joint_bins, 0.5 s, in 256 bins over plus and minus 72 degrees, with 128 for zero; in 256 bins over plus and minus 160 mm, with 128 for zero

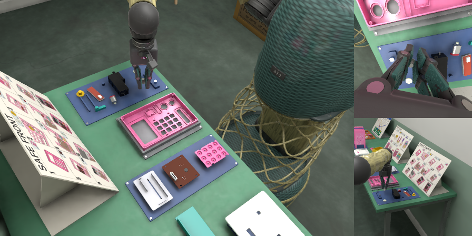R joints 132 53 53 123 -71 -76 -1, 604 -230 58, 1 0 -100, 87 -49 0, 11. Torso joints 442. Camera 1017 394 799, -43 -46 -78, -79 60 8

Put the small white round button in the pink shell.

134 112 124 132 136 140 224 20 129
